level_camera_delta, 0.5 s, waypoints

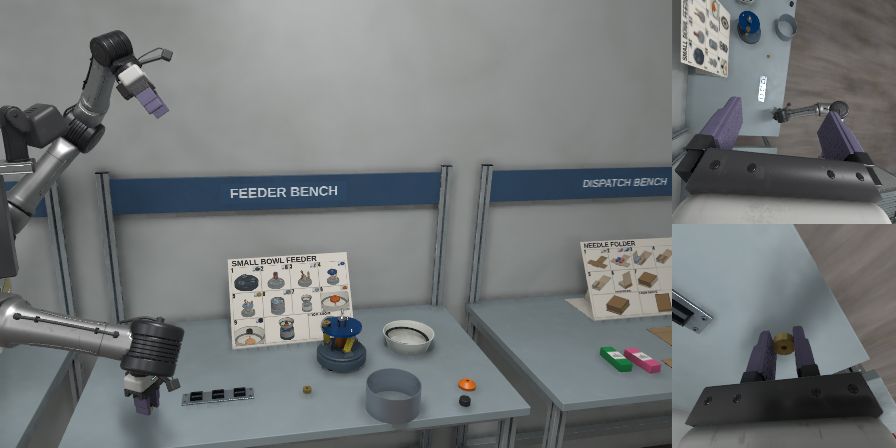R -466 846 1163, 0 100 0, -33 0 -94, 24. L -441 118 1343, 59 80 -7, 16 -20 -97, 94. Base. Camera 922, 0 29 96, 100 -2 0

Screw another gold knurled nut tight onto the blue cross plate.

R500500500500500500476 L500500500 B519495506
